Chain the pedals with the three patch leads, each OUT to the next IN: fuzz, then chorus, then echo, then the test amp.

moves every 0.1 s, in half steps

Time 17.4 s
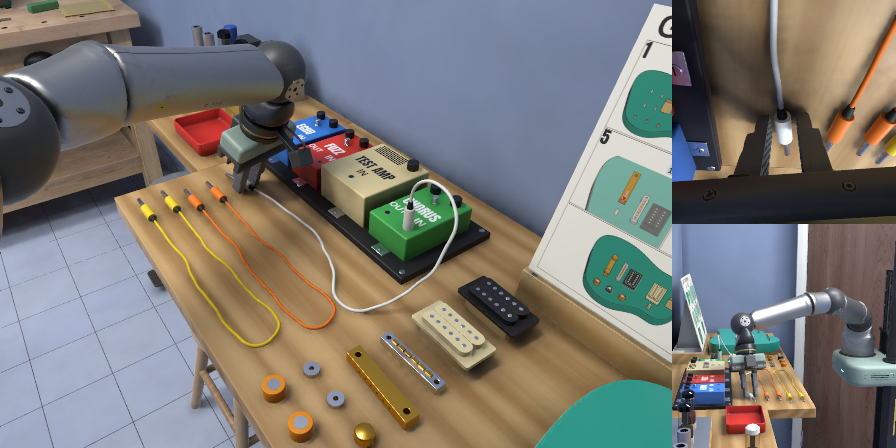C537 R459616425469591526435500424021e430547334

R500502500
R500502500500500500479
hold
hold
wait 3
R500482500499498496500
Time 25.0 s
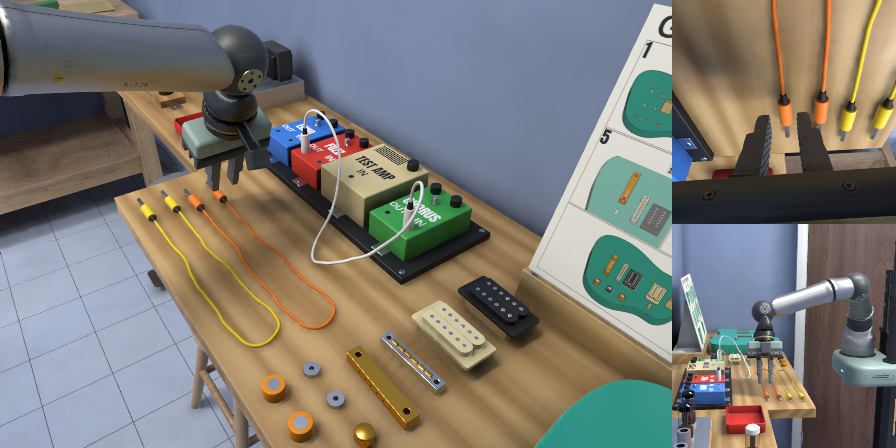C537 R453607413476592532420500440022e411533326

hold
R495510504
R493520509
R490532514
R490538514500502500500
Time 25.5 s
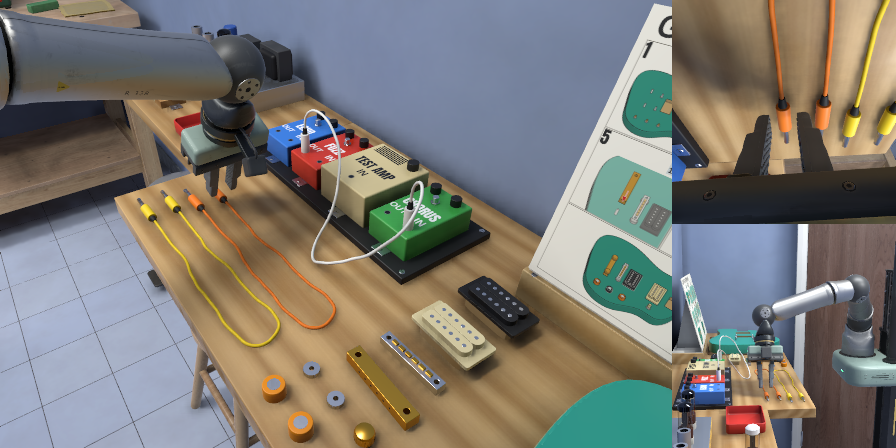C537 R451611415476592532420500440022e411536327

R490530512
R494518506
R499510503
hold
R499502503500500500478
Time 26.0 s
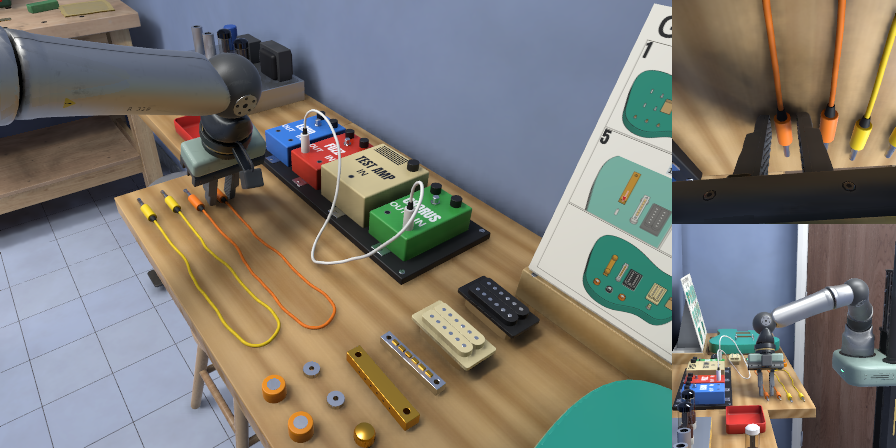C537 R450616416476592532420500441022e411538328

hold
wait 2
R500502500
hold
hold
R502480499
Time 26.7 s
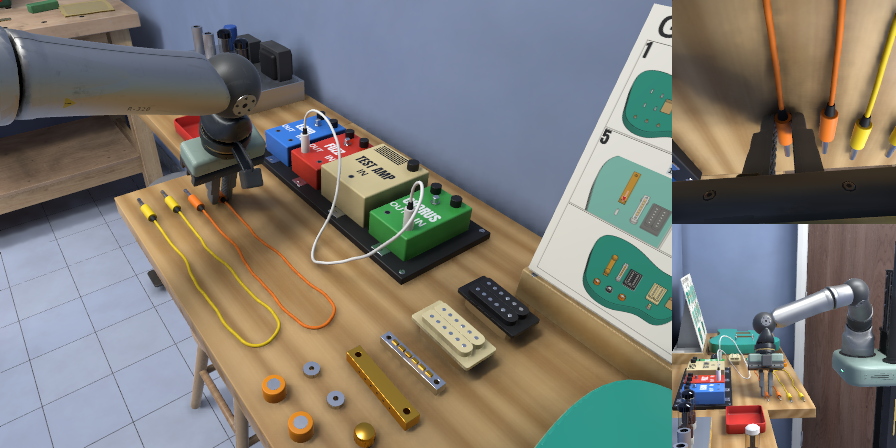C537 R450616416476592532420500441012e411538328

R504456499499498498500e497486492
R511426494495492485500e493482492
R518406491488484472500e492480488
R530400483484478461500e492484490
R543410478481474454500e491490493
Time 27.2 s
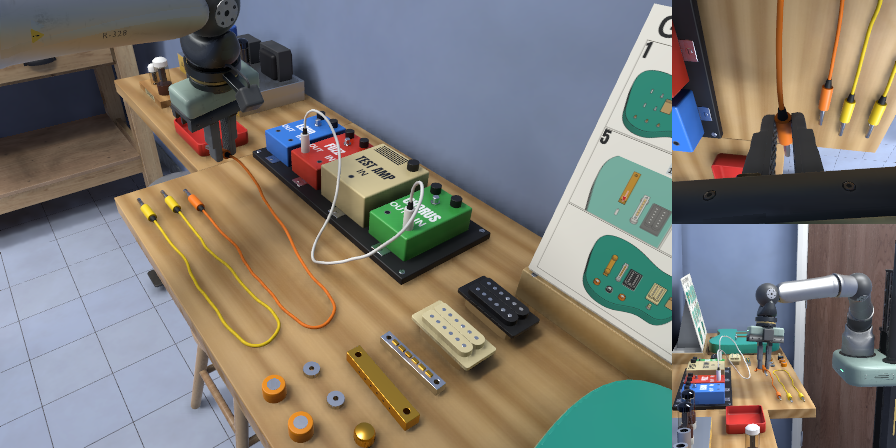C537 R455593413496598521430512430012e409533325

R554426472480472450500e488498496
R565438468479470446500e482506496
R570454464478468444500
R574464463478468444500
R578476462479468442500
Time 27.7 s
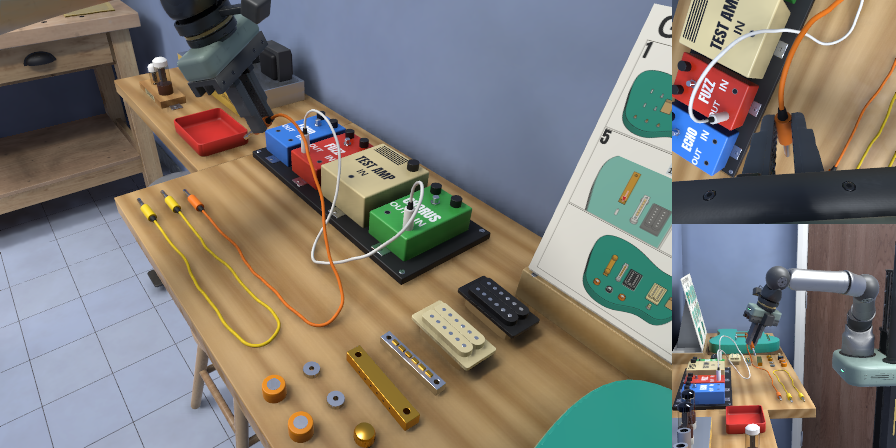C537 R474578404542591507464523410012e403534324

R579484459479468442500
R581486458477470442500e442538491
R584488457478470444500e444544492
R587490458479470446500e450544492
R591492459481470447500
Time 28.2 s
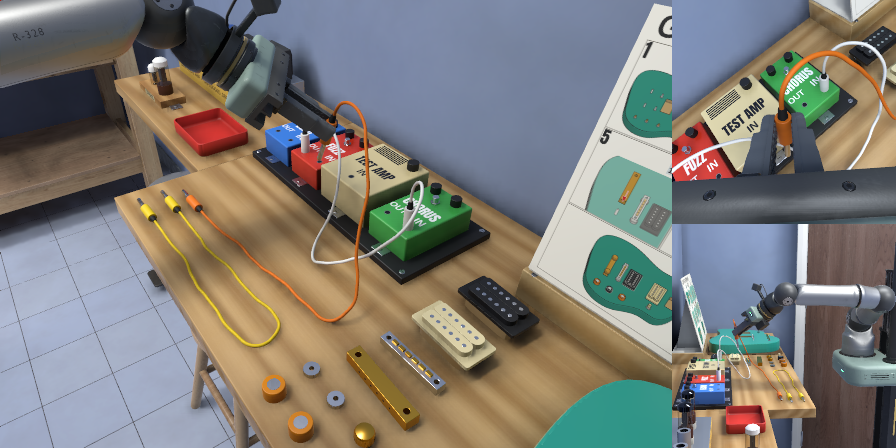C537 R497574392580559509503512401012e388543322

R597502469483474453500
R593516482486478460500
R566550495491488476500
R532578506
R511572507
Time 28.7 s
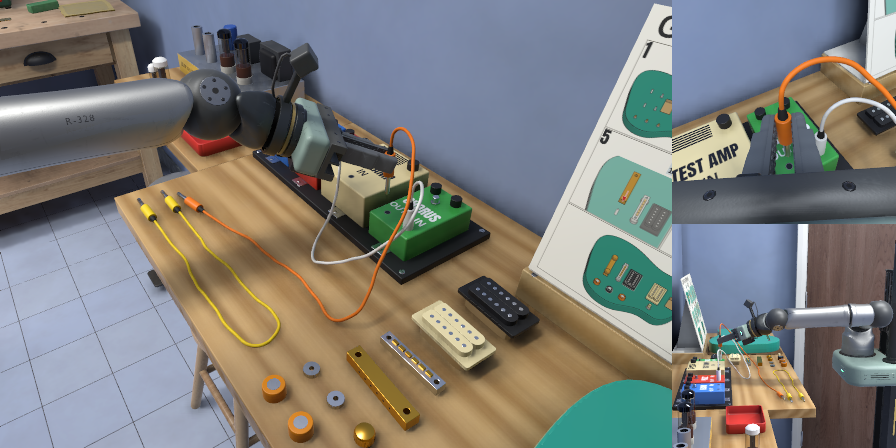C537 R514586390591539516517500401012e389556326

R504544501
R501520497
hold
hold
R500500500
R500502500
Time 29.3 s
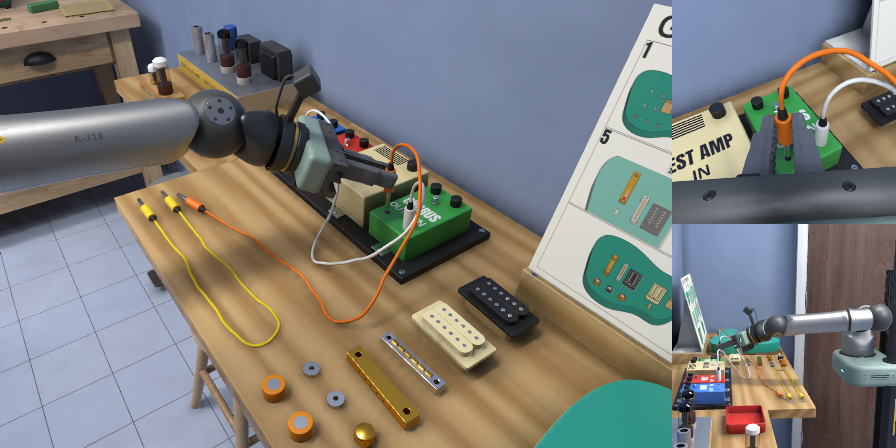C537 R514590390590540516517500401012e389559327

R500506500
R501510502499498498500
R501516502
R500522500
R500528500
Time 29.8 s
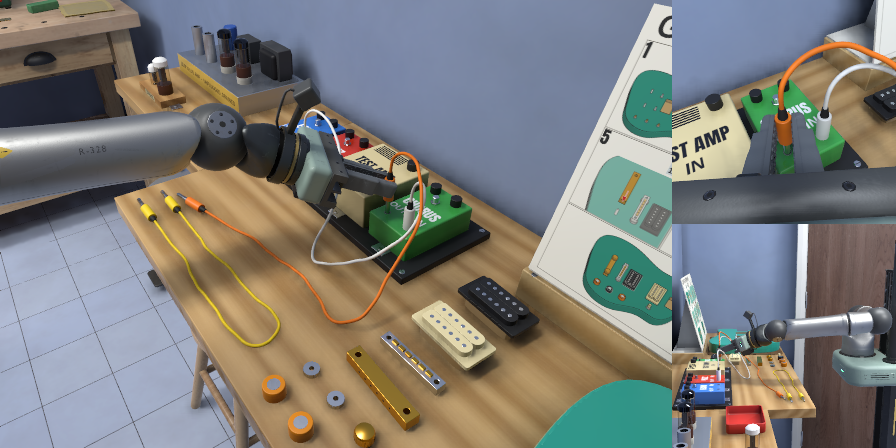C537 R515594390591539517518500402012e389562327

R500532500
R500536500
R500536500
R500538500
R500530500
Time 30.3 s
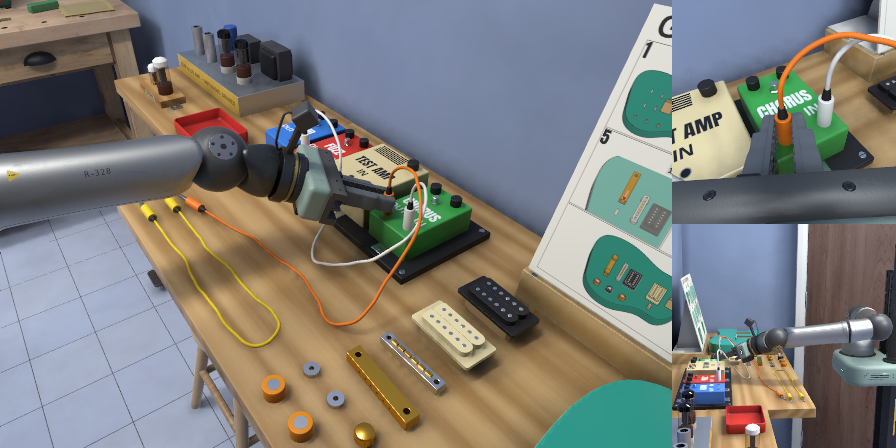C537 R515599390592536517518500402012e388568327

hold
R500530500
hold
hold
R500518500
R500510500
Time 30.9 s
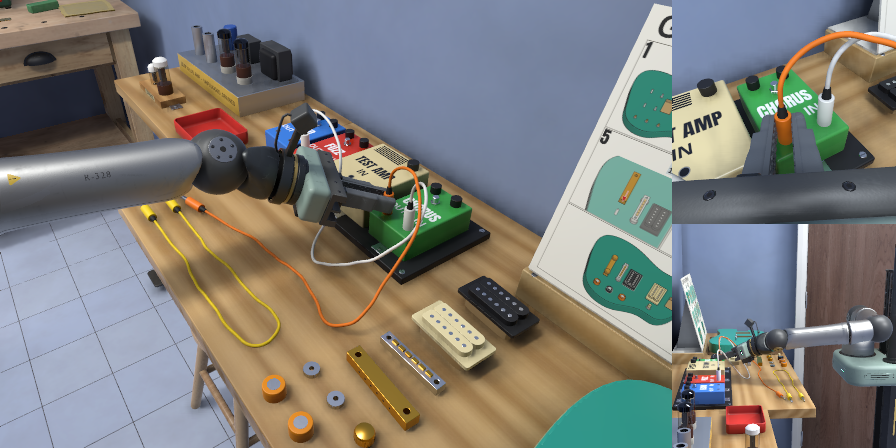C537 R515599390592536517518500402012e388568327

R500504500
R500498500
hold
hold
R498498501500502500510
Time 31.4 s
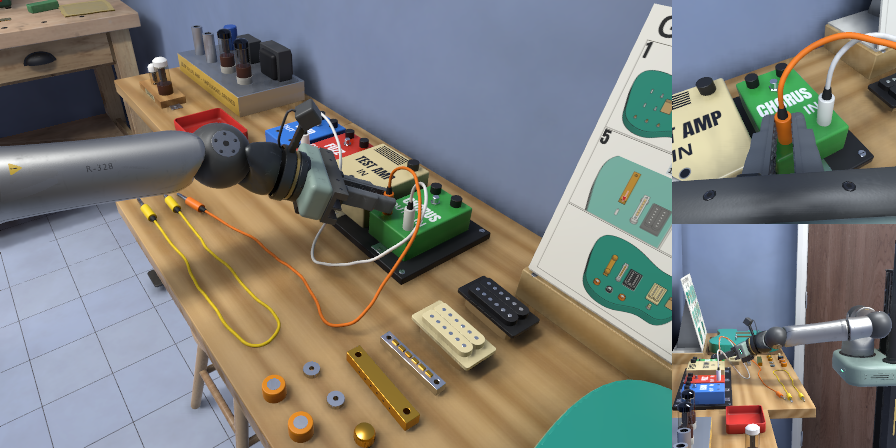C537 R515600390591539517518500402012e389565327

R496498499500500500509
R496500499500500500500
hold
hold
hold
hold
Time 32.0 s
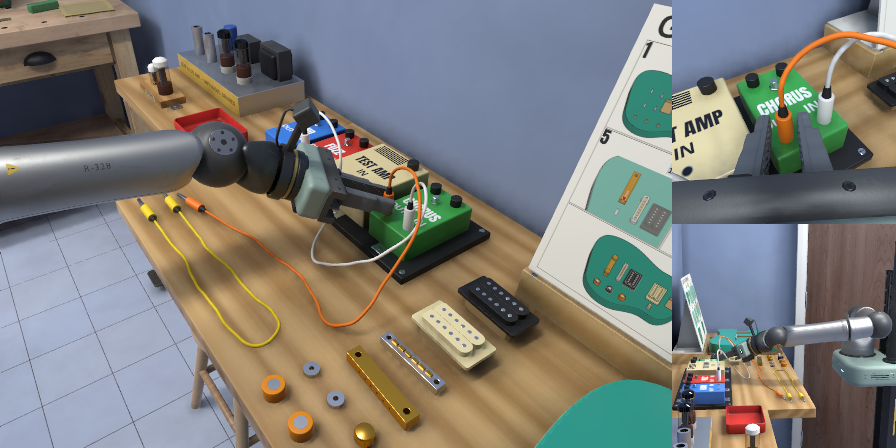C537 R514599390591539516518500402021e388566327

hold
R484488497
R464474496501500502500
R441460500504506511500
R425452503507512525500e477442476
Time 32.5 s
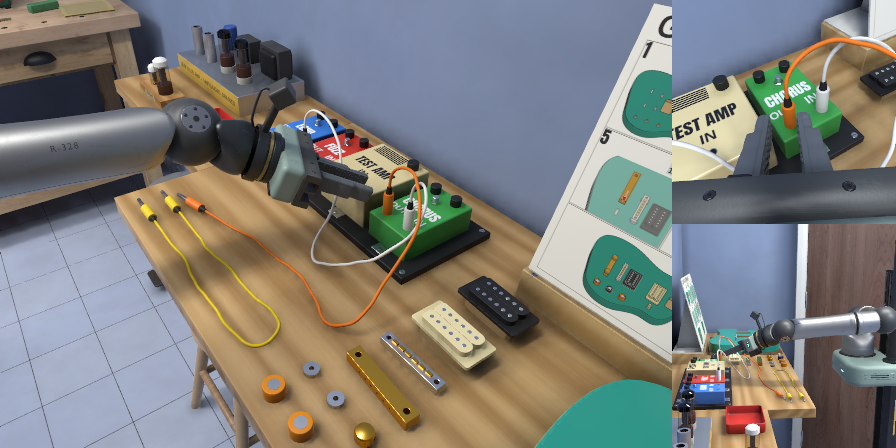C537 R504593390588544514515503401021e384561324

R420450507510518541500e497420480
R424454512512522551500
R428464517514524557500
R428470519515526559500
R428482519515528560500
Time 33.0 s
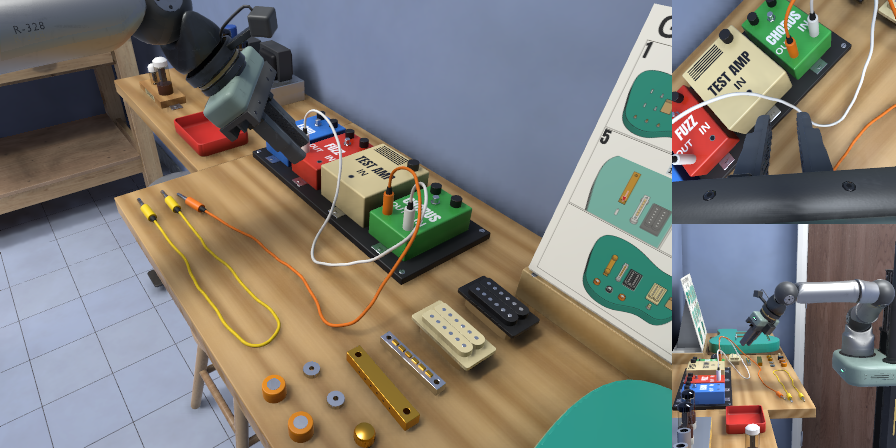C537 R483582394559581506487517402021e390538320

R426494520515528560500
R426508520516526562500
R429520521516526562500
R431532520516526562500
R431544520515526560500e535484502
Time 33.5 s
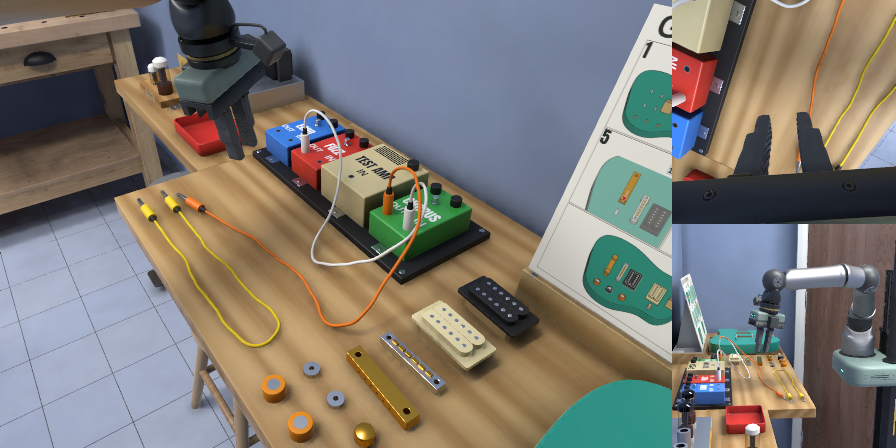C537 R465585399513599511457515411021e404526320

R433552520515526560500e527494503
R433560522516526556500
R440568523512520545500
R449570523509512531500
R467556516503508516500
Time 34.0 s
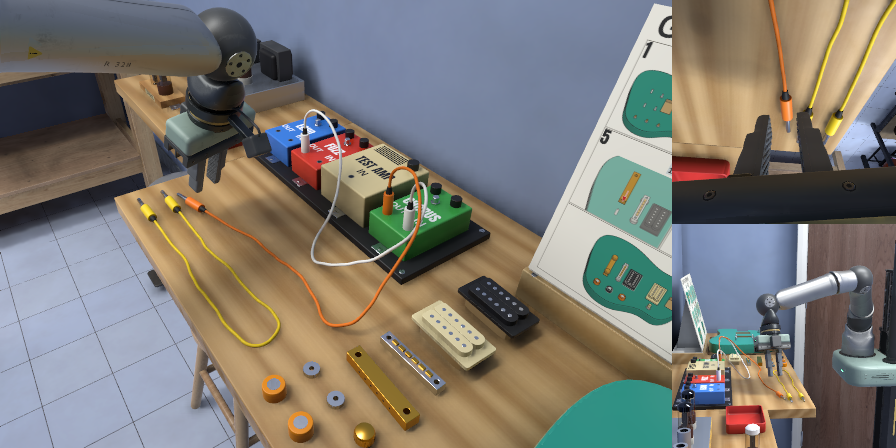C537 R447604406471593525435500424021e409527322

R482534509
R491518505
hold
R502500499
hold
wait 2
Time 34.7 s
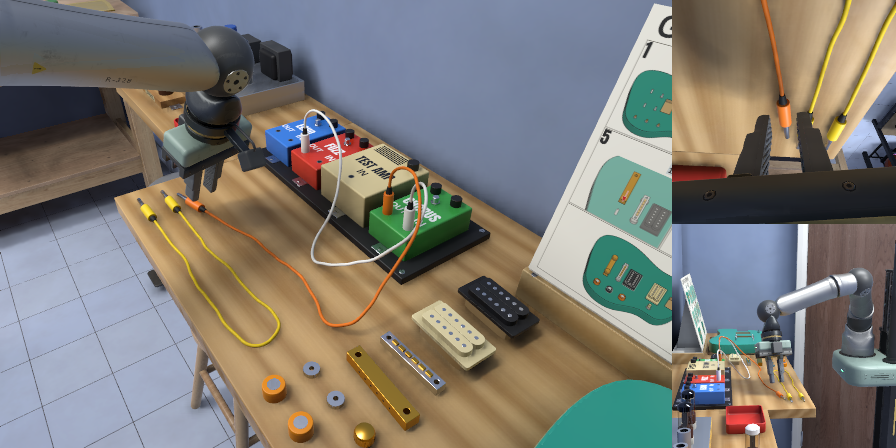C537 R446607407471592525435500424021e409529323

R495510504
R490522508
R487532511e493522509
R485536512e491526512
R487532511
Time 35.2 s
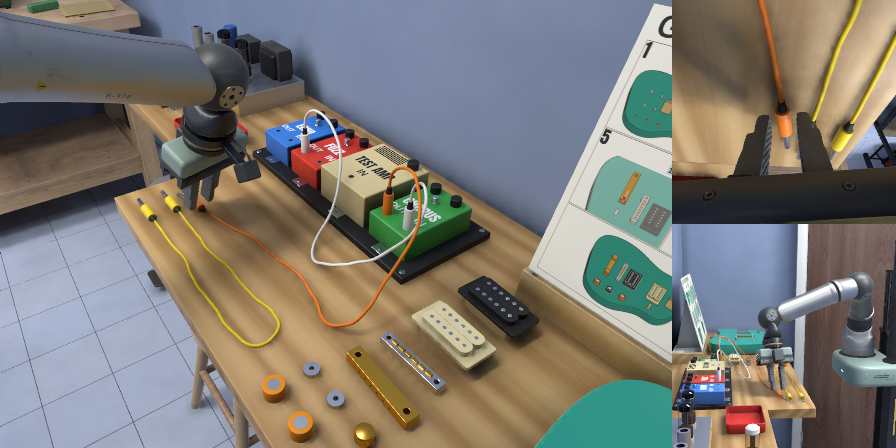C537 R443612408471592525435500424021e408533325

R494520506
R499510503
hold
R500502500502500499479
hold
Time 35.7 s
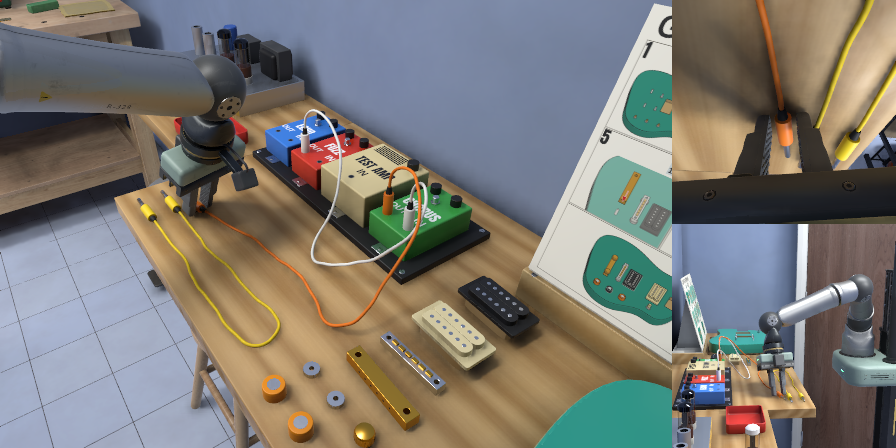C537 R442616409471592525435500424018e407534326

hold
hold
hold
hold
R501482502
R501460502500496494500
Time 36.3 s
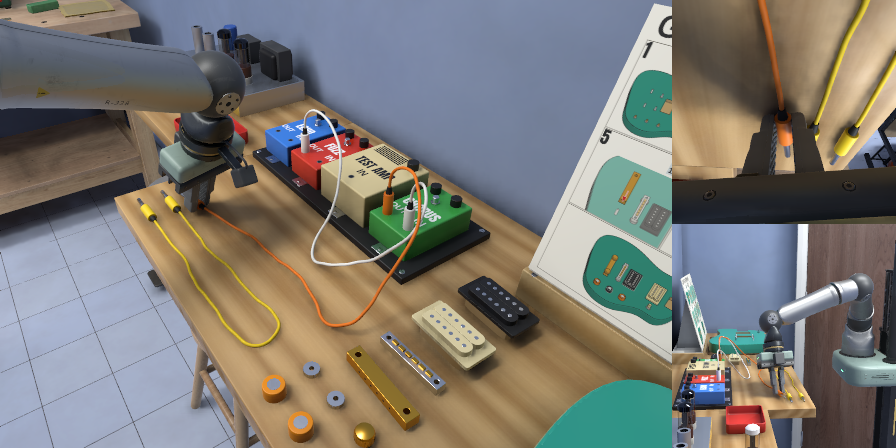C537 R442613410471592525435501424013e408534325

R504438505498486475500
R510426509495474457500e466496487
R514426514496468446500e459508491
R517436519494468443500e464516494
R521446524496466440500e468524499
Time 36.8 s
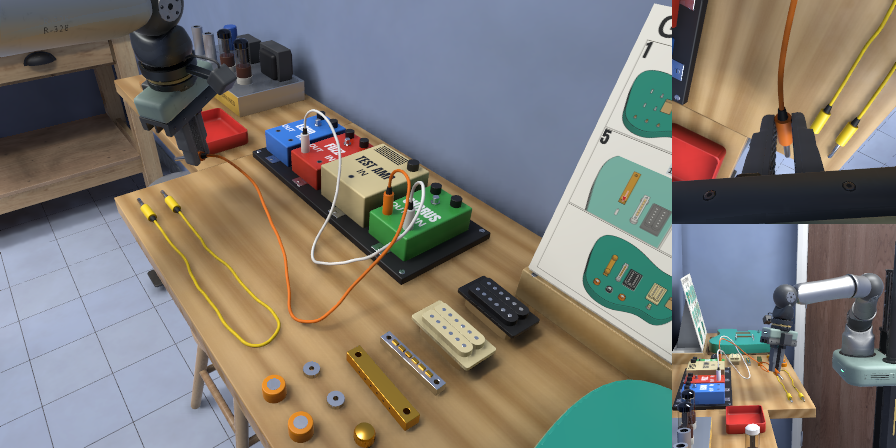C537 R445596413504598518459519411013e400533322

R527454529496466442500e469532503
R529462534496466442500
R534472537496466440500
R535480538496466440500
R538482542496466440500
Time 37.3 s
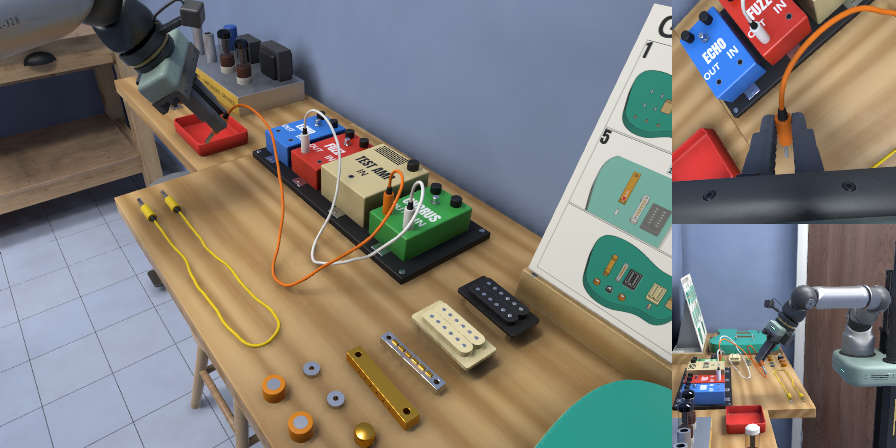C537 R454586422551583523504525403013e392544324

R541486543496466440500
R541488545497466439500
R549492548497466439500
R554498551497468444500
R562512550497476461500
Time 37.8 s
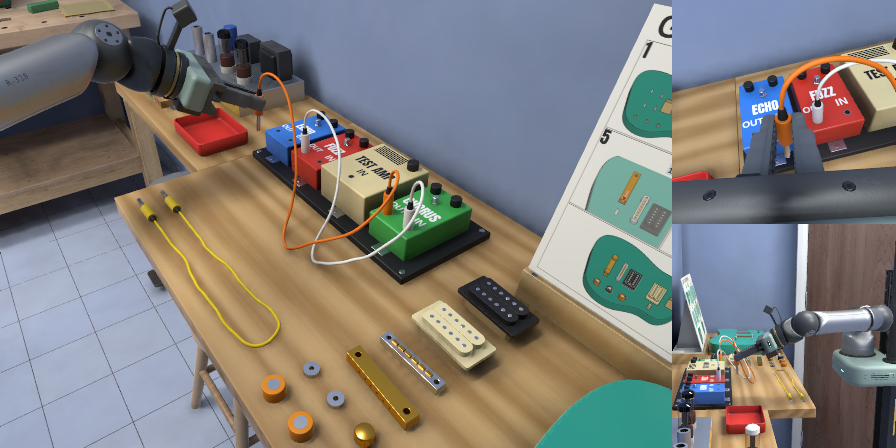C537 R468584436579544543546504411013e388560326

R564524547498486477500e545554526
R548530534500494489500e542542521
R525528517
R510514505
hold
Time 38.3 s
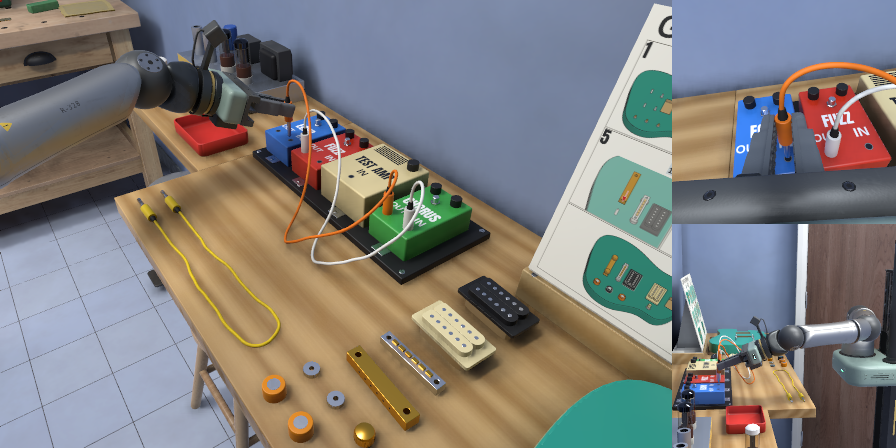C537 R477590443580538546550500414013e397569331

R500500500
hold
R500500500
R500504500
R500510500
R501518502
R500524500
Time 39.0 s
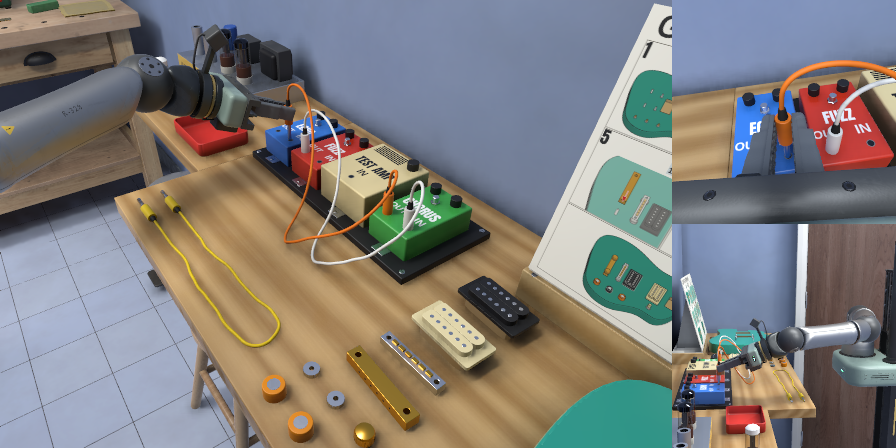C537 R477591443580539546550500413013e397570331

R500530500
R500532500
R500536500
R500536500
R500544500
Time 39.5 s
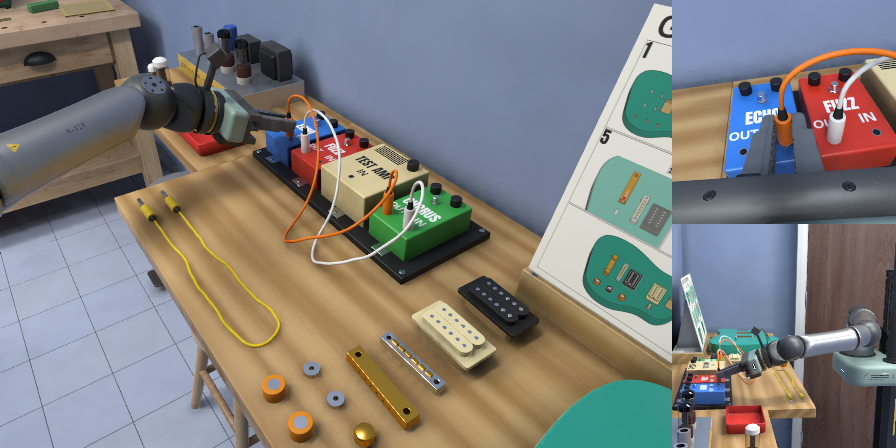C537 R478597443580536547550500414013e397574331

R500542500
R500530500
hold
hold
R500518500
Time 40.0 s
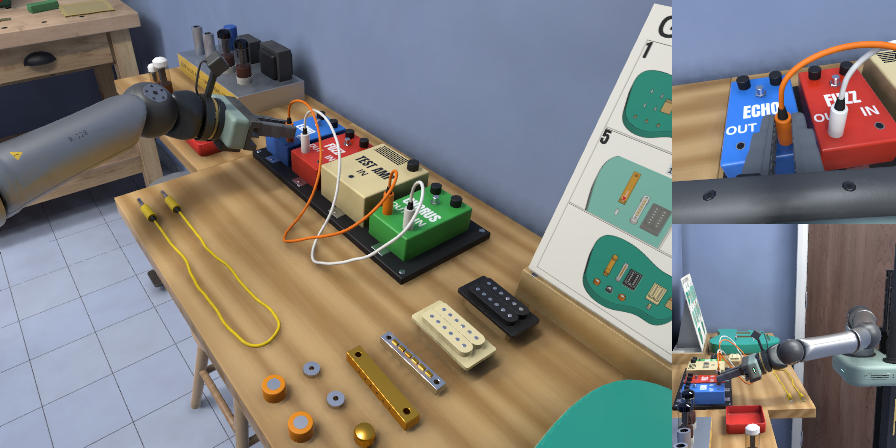C537 R478599443581536547550500414012e397576331

R500508500496500506500
R500502500
R500498500
R498496501
hold
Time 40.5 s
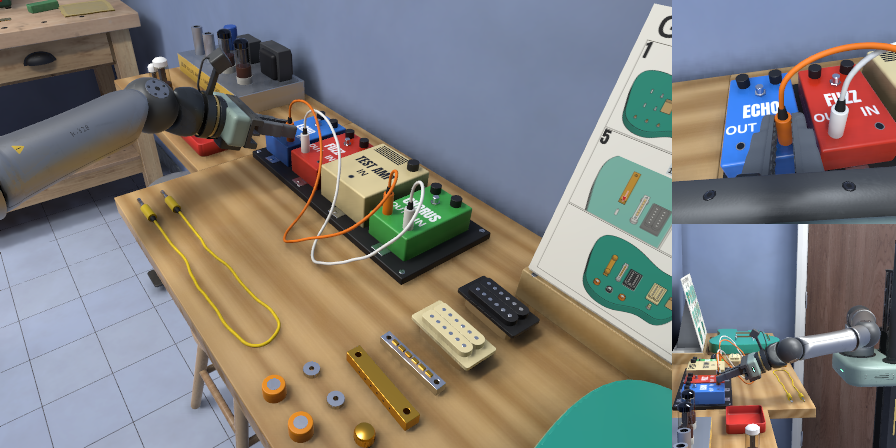C537 R478599443580539546550500414012e397574331

hold
R497496499500500500510
R495498498500500500509
hold
hold
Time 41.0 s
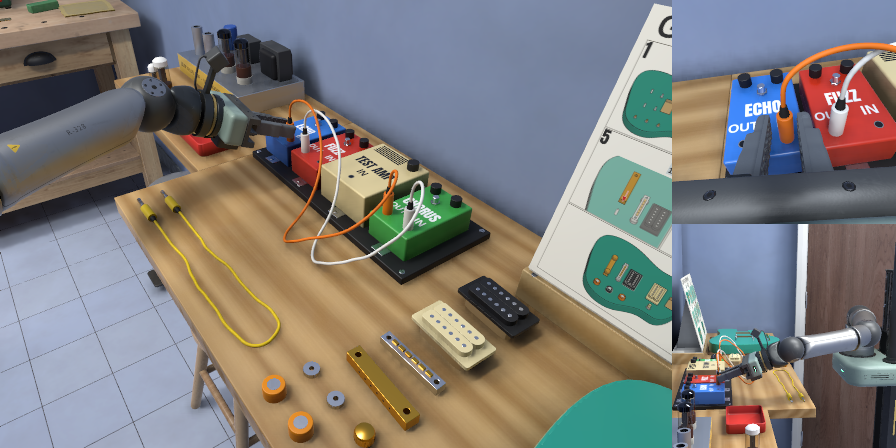C537 R477599443580539546550500414021e397573331

hold
hold
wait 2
R486488490
R469476477501502504500
R450462461504512518500
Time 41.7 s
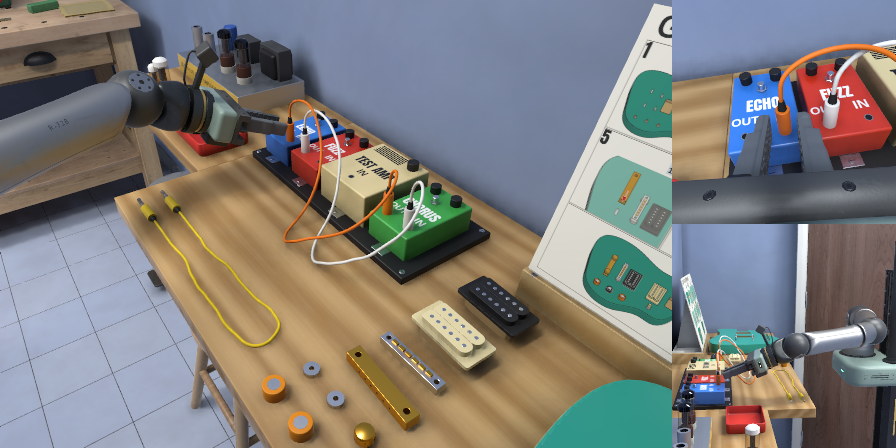C537 R472595439579541545549502413021e392571329

R441458449506524534500e461442474
R440462445509532548500
R445470447509538554500
R451478447510540558500
R454484448511540560500
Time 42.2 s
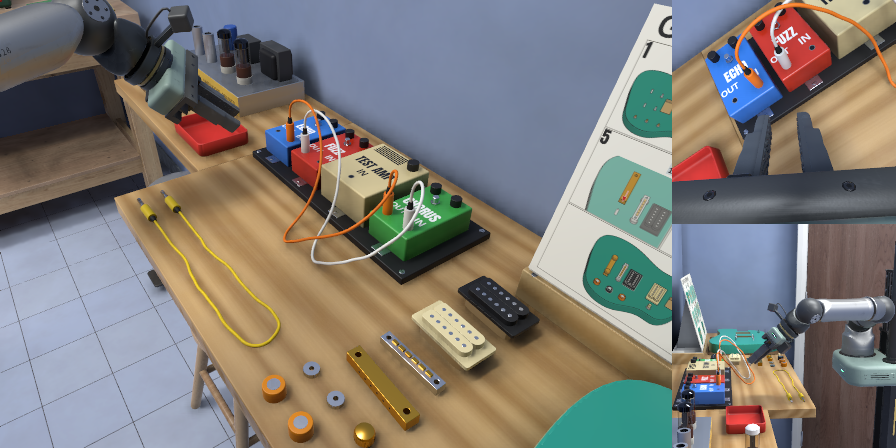C537 R458587426567569528516524404021e388552324

R457490450511542562500
R457498452511542562500
R456506454511542562500
R456510454511540560500e508450480
R455518452511540560500
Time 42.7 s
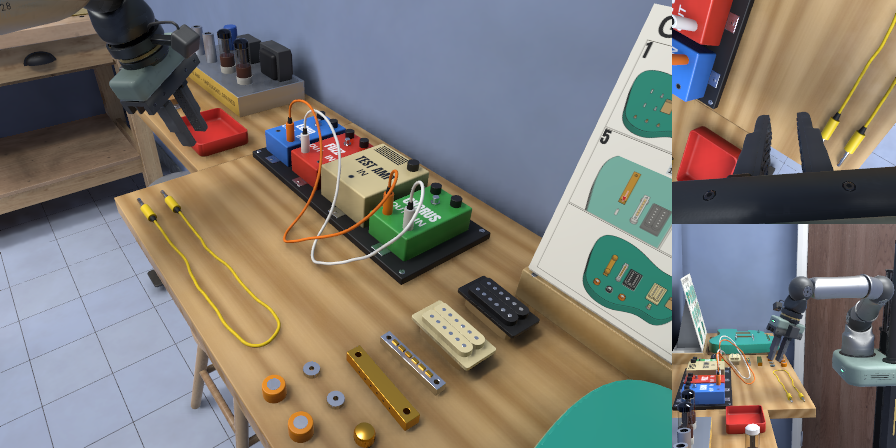C537 R444588411522595520457528414021e391535319

R455524452511540560500
R455532452511540560500
R452544455509538556500
R452556466508532546500e497478484
R458564479506524536500e496496495
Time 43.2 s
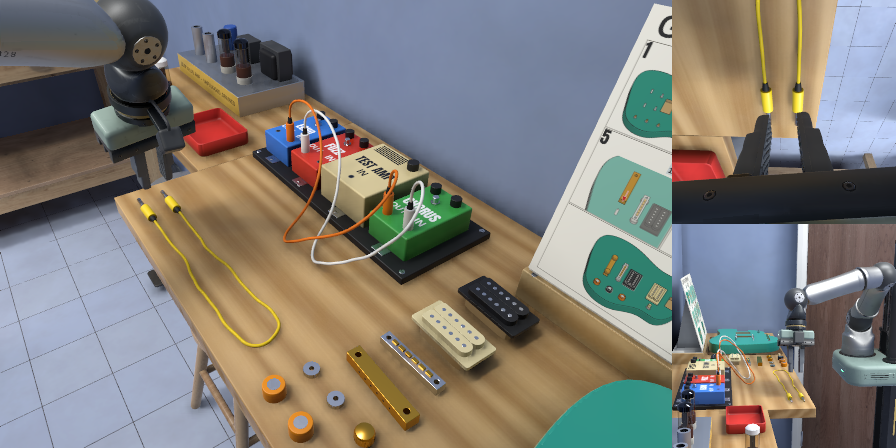C537 R431600400481594529422504437021e391523312

R472556493503512520500e497508503
R486536503
R495518504500500500500
hold
hold
hold
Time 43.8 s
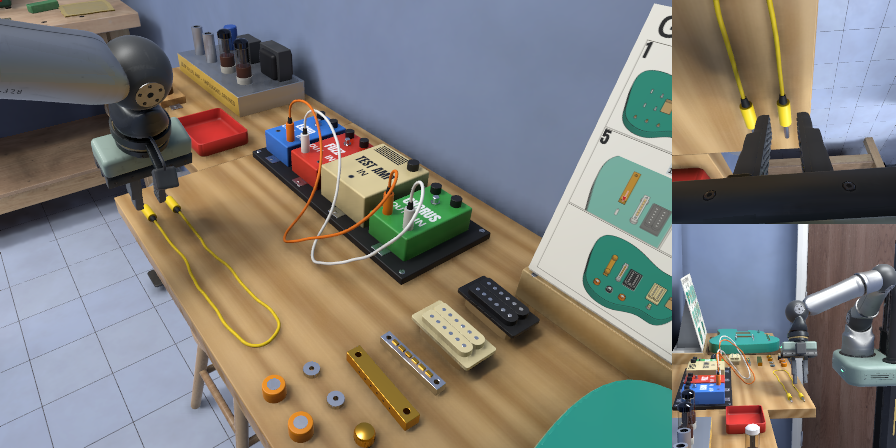C537 R428607400477592531420500440021e390525313

R496510506
R493522511
R490534514
R488536515
R491532512
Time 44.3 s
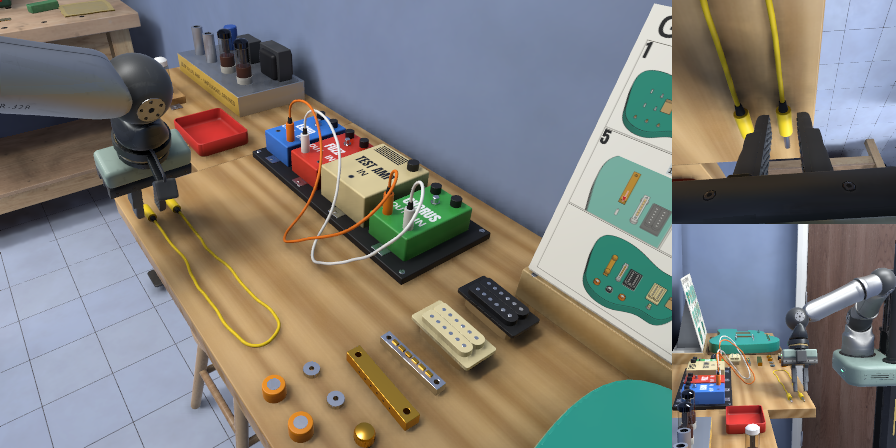C537 R427612403477592530420500440021e390529316

R494520506
R497508503
hold
hold
R500500500500500500478
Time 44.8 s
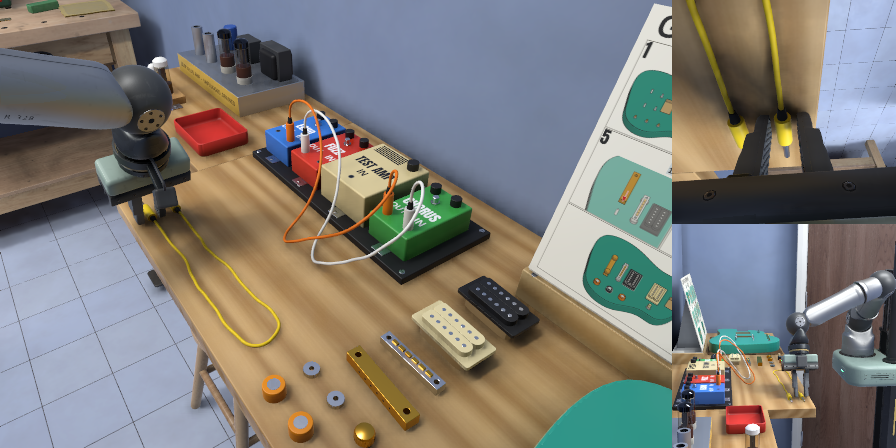C537 R425616404477592530420500440022e390531316

hold
hold
hold
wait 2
R502480499e496496495
R504454501499500498500e497488491
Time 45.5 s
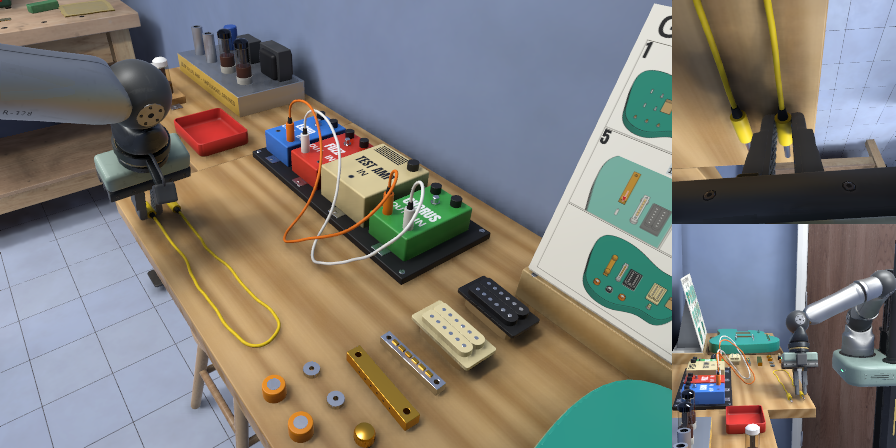C537 R426613404477593530420500440012e390530316

R509422501495492487500e497480484
R519400500491484474500e495480485
R535396498484480461500e498492494
R549402500481476454500e504504505
R562416501480472450500e509514514
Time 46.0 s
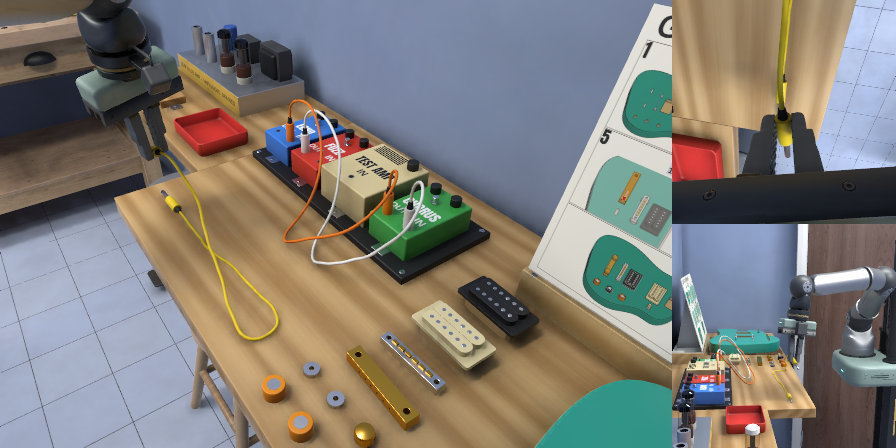C537 R435586404505599516435515426012e389527314

R574428499479470446500e509522518
R585444499478468444500
R589460500479468442500
R596472500479468442500
R596480500477468442500
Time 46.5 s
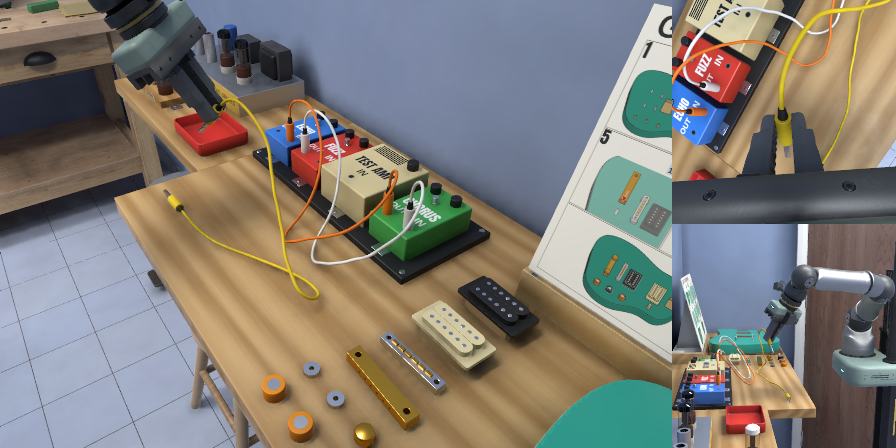C537 R459574403553585505473522406012e390534319

R600486500477468442500
R603488502479468442500e474556509
R607488502480468445500e478558510
R608492504482470449500e490552514
R612498509483474453500
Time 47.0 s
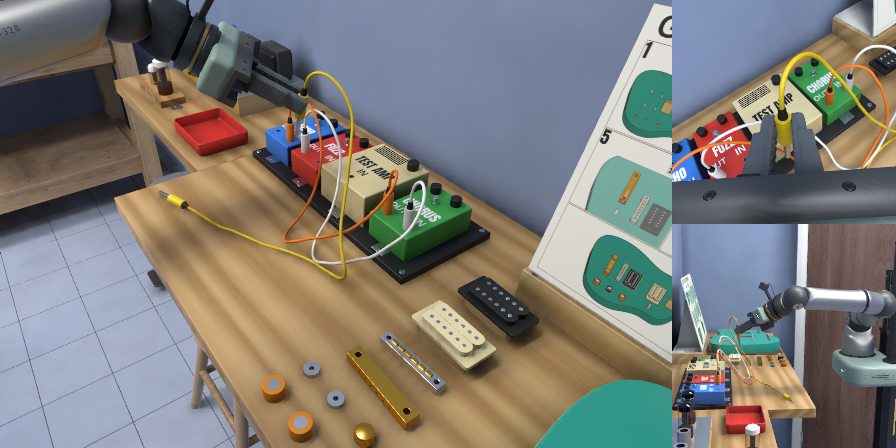C537 R486570403584553511507509401012e386548322

R606512517487480462500
R574548518494488479500
R536580513
R511574507
R504546501500500500500
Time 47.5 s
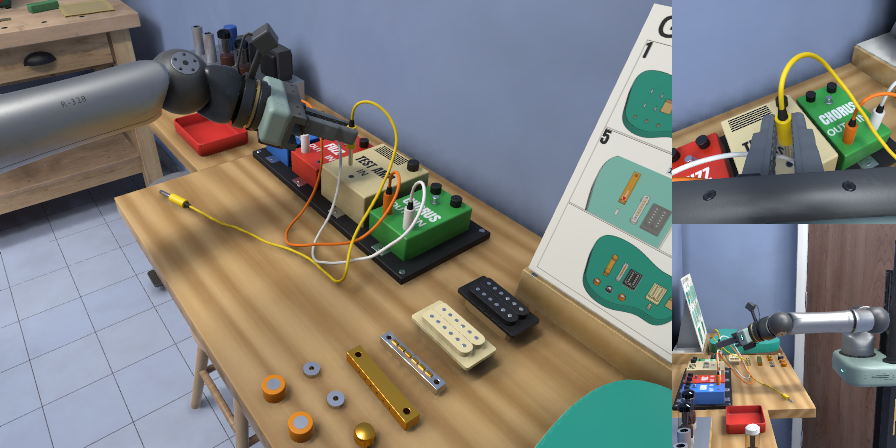C537 R502584407591538516518500402012e391561328

R502522499
R500508500
hold
hold
hold
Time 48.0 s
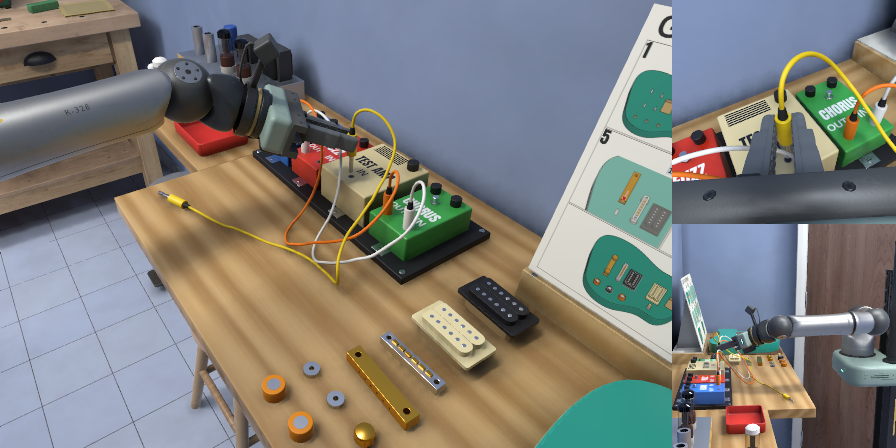C537 R503586407591538516518500402012e391563328

hold
hold
hold
hold
hold
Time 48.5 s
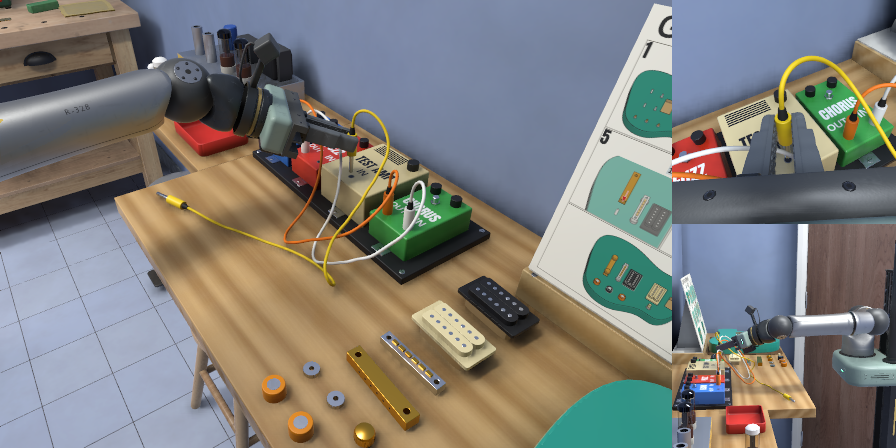C537 R503586407591538516518500402012e391563328

hold
hold
hold
hold
hold
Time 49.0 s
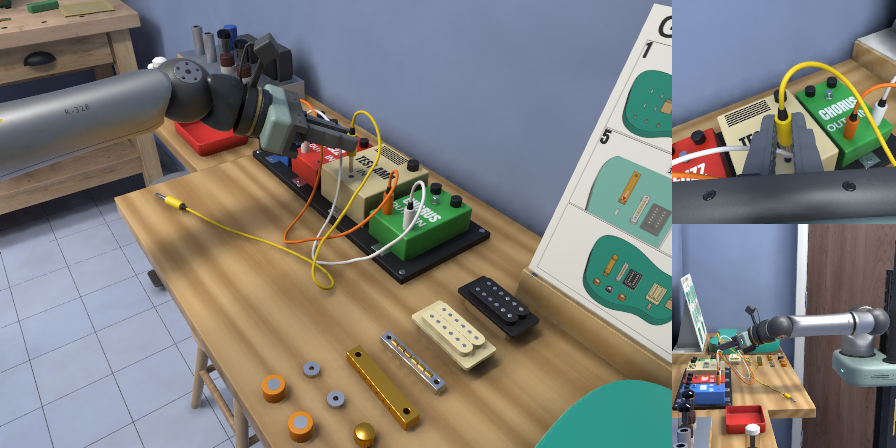C537 R503586407591538516518500402012e391563328

hold
hold
hold
hold
hold
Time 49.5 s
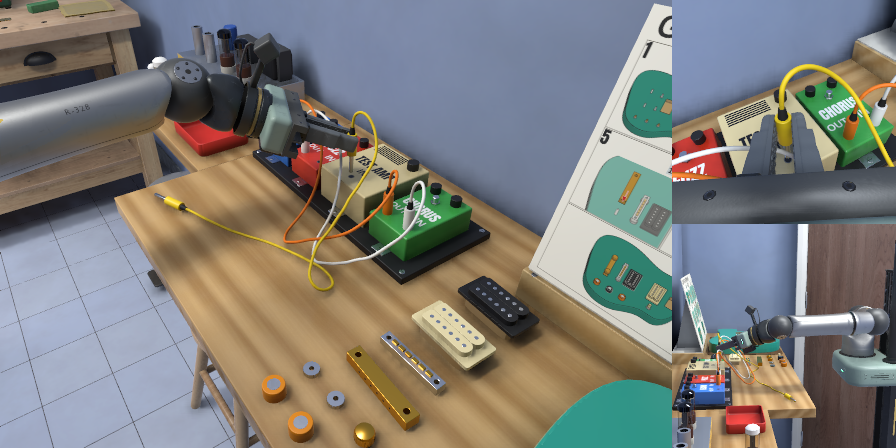C537 R503586407591538516518500402012e391563328

R500506500
R501512502
R501518502
R500522500
R500528500
